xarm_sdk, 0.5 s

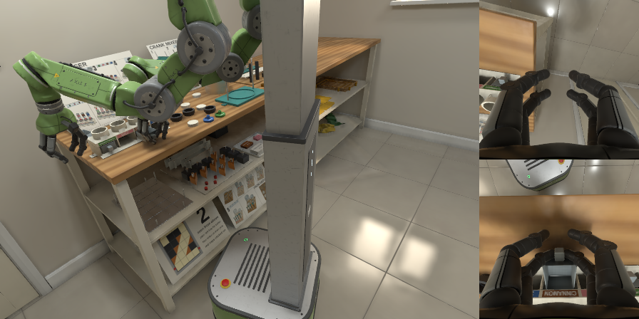R 411 4 877, 1 0 -100, 34 94 1, 27, tips 18 -22 147, 18 21 147, -18 13 145, -18 -13 145. L 505 281 957, 21 -4 -98, 18 98 0, 29, tips 18 22 147, 18 -23 147, -18 -21 146, -18 21 146. Base. Camera -269 740 1333, 36 -77 -53, -93 -36 -9
right.set_servo_cartesian([410.6, 3.7, 876.7, 179.6, 0.6, 160.3])
right.set_gripper_position(180)
right.move_thumb(18.4, -21.7, 146.8)
right.move_index(18.4, 21.0, 146.6)
right.move_middle(-18.4, 13.3, 145.0)
right.move_ring(-18.4, -13.3, 145.0)
left.set_servo_cartesian([505.1, 281.4, 957.3, -179.9, 12.4, 169.8])
left.set_gripper_position(195)
left.move_thumb(17.8, 22.4, 147.1)
left.move_index(18.4, -22.6, 147.0)
left.move_middle(-18.4, -21.3, 146.4)
left.move_ring(-18.4, 21.3, 146.3)
base.move(0.0, 0.0, 0.0)

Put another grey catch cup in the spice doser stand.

right.set_servo_cartesian([475.8, -20.9, 875.4, 180.0, 1.5, 160.3])
right.move_index(18.4, 21.5, 147.1)
right.move_middle(-18.4, -1.4, 139.1)
right.move_ring(-18.4, 1.6, 139.1)
left.set_servo_cartesian([505.3, 281.5, 957.2, -179.9, 12.4, 169.8])
left.set_gripper_position(193)
left.move_thumb(18.5, 22.0, 147.2)
left.move_index(18.4, -22.1, 147.0)
left.move_middle(-18.4, -21.2, 146.5)
left.move_ring(-18.4, 21.8, 146.4)
base.move(-0.1, 0.0, 0.0)
